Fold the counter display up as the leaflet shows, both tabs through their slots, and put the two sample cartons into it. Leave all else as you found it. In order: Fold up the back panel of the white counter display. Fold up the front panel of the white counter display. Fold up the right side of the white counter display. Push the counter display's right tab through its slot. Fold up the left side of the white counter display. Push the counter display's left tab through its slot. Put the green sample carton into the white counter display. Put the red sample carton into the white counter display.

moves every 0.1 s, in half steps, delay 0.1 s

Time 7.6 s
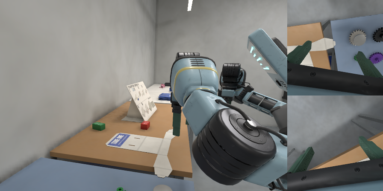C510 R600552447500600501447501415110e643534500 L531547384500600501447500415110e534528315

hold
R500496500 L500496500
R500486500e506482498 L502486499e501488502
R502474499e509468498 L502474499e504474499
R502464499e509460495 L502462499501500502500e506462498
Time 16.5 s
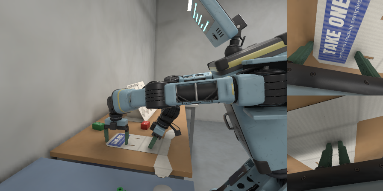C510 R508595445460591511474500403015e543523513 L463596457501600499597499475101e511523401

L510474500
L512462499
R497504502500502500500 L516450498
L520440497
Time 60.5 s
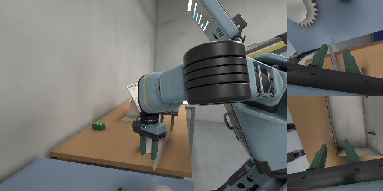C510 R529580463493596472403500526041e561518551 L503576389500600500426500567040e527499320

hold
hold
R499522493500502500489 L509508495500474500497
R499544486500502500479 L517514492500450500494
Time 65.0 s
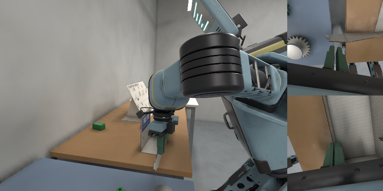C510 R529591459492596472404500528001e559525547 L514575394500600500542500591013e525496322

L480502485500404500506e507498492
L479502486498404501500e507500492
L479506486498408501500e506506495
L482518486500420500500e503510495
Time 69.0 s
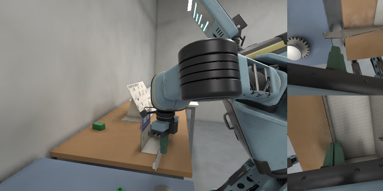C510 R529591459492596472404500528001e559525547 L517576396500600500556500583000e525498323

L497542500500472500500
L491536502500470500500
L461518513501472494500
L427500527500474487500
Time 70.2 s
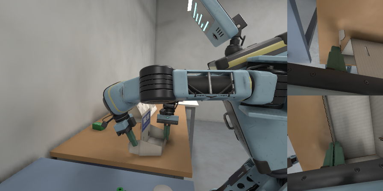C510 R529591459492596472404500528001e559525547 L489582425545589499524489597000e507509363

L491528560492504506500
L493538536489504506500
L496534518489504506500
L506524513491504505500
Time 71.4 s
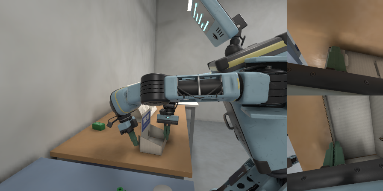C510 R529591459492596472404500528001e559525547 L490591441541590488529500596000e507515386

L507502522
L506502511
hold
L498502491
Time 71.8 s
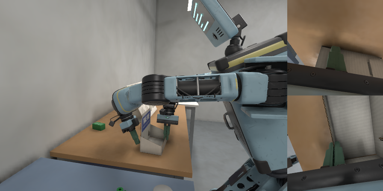C510 R529591459492596472404500528001e559525547 L492591445541590487529501596000e508516391

L495502481
L494502479
L498502484
L505502496
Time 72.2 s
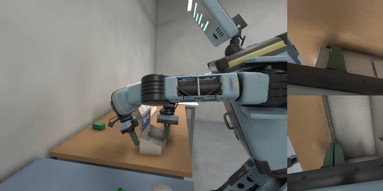C510 R529591459492596472404500528001e559525547 L491591442541590487529501596000e507516388

L509500505
L512500509
L512500509
L511502507e501492502
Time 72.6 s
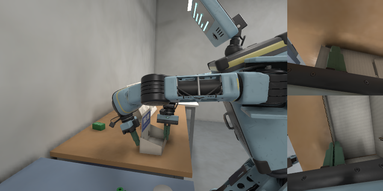C510 R529591459492596472404500528001e559525547 L493591443541590487529501596000e507516388

L509500505
L511500504
L512500506
hold
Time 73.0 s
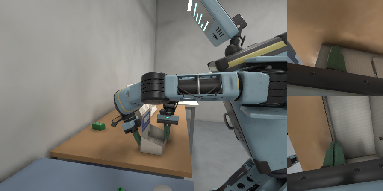C510 R529591459492596472404500528001e559525547 L495591444541590487529501596000e507514388

hold
hold
L480490478501502502500
L460476455502504503514
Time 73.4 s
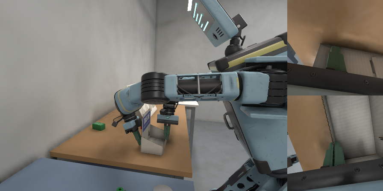C510 R529591459492596472404500527001e559525547 L495591444541590487529501596000e507514388

L453452440504506505508
L462434436506510508508
L461422431507516509500
L458424434507524509518
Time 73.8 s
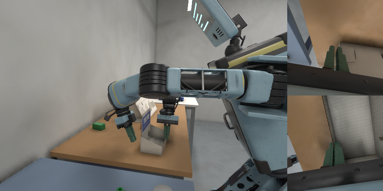C510 R529591459492596472404500528001e559525547 L486580431535593488535499594006e506507377

L448440444505544506500
R500504500500502500524 L440460456501562504522
L437478468497572505500
R500498503502500499527 L440488479495574504508
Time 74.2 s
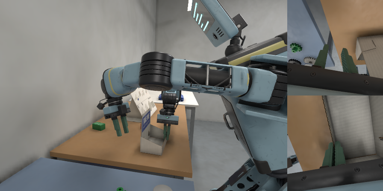C510 R529591459492596472404500528011e559525547 L475568419525595480566498575032e507500370

R501464512 L441494483492574503500e500494536
R505428519 L440498486492574503508e502492532
R503404523 L441496490495574504500
R499394521 L441498490495574504508
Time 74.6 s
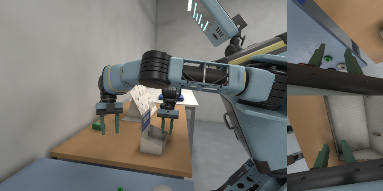C510 R530581462492596473404500528030e560520549 L462566416507594466596503529048e507499377

R489386509504496499500e497430502 L441500490494574502500
R478380497507494499503e485422484 L441498490494574502508
R464380487510492500500e476426466 L443496492494574505500
R452388482512490499514e471432454 L444496493494574505507
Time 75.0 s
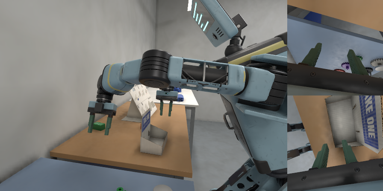C510 R527556463493597476403499525033e560506550 L449566414486592464596505474064e507498378

R431408473516486498500 L446496496495572504500
R410432466519482498519 L448498495494572502506
R398462461522480498500 L451498496494572502500
R396488462524478499519 L458498498495568504503
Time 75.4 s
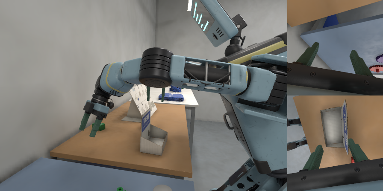C510 R511538457497599487401499513066e551493535 L437565413466590473568505427077e507497373

R403514467529474498500 L466498502497568502500
R412534472533470500500 L472498504496570501500
R441532483526478500500 L482500504494570502500e506496459
R475516494 L492500506495572504500
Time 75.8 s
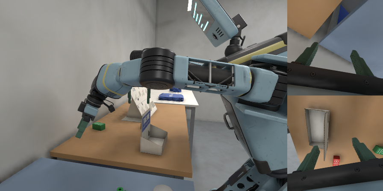C510 R492541449500600507400501494080e542492508 L430565413455589491523502403080e507498365

R494504502502498503500 L499498506497552502500
R500502503 L502500503498522501500
hold
hold
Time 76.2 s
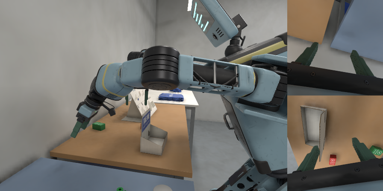C510 R490542450499600510400500492080e542492503 L430564414452588503493500400080e508498359

hold
L500500500 B501498494
B504495481
B508490464
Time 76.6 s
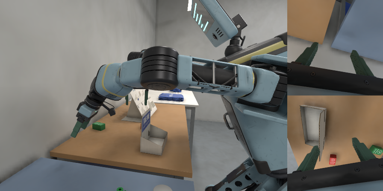C510 R490542451499599510400500493080e542492504 L430564416452588504492500400080e508498360

B511486450
B513482439
B513481434
B513481433
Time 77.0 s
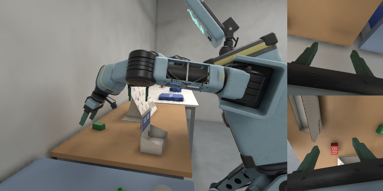C510 R492542480501600510400500509080e550492520 L427565455454588511477500403080e496498383

B512482438
B511485447
B508489461
B505494477
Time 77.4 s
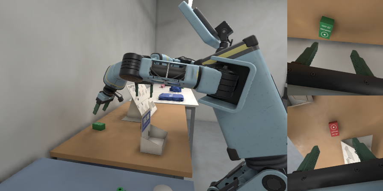C510 R500542510502600509403500526080e565492541 L431565497456588519460500408080e487498416

hold
hold
hold
hold
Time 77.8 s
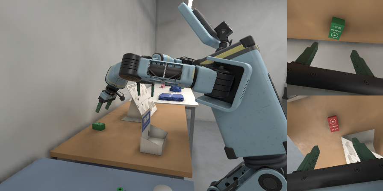C510 R501542514503600509404500528080e569492545 L432564502457588520458500409080e485498423

hold
hold
hold
R502544499 L495540504500502500500
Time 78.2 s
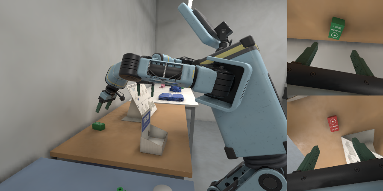C510 R501542514503600509404500529080e569492545 L433564502457588520458500409080e485498423

R503588500 L492576506500504500500
R504606502 L494562505500504500500
R503598500 L495516504
R506596498 L500498500
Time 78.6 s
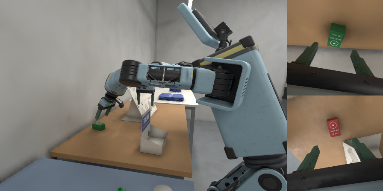C510 R502559514503600509404500529080e569500547 L431575504457588521456500410080e485504425

R506590498
R503556500
hold
hold
